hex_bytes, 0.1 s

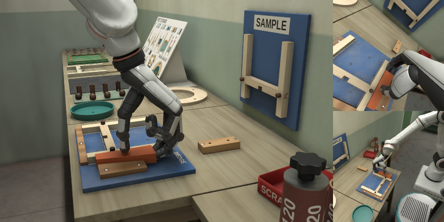R -63 322 686, -28 96 -8, 91 30 28, 54, tips 22 29 176, 33 104 178, 9 104 178, -14 57 94, -30 56 85. Base. Camera 362, -1 33 94, 100 2 0

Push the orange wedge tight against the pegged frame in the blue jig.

80083D7C0800800800B2B8007CE8008078408098008418078008008008008008007FC800801
